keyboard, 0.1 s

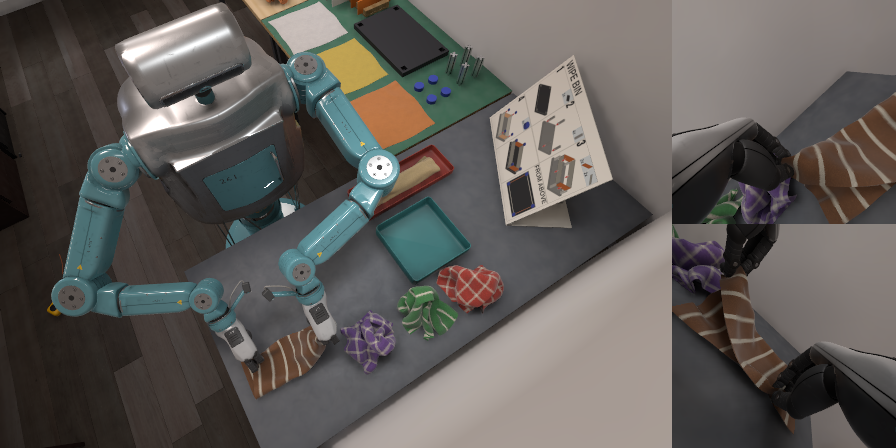R -254 999 107, 14 96 -22, 50 -26 -82, 0, tips 16 42 122, 22 54 124, 4 54 123. L -71 935 154, 4 100 -7, -52 9 85, 0, tips 14 -47 122, 21 -53 125, 4 -48 122. Base. Camera 1781, -4 90 44, 100 5 0

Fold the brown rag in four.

R> thumb 0 1 0 index 0 -1 0
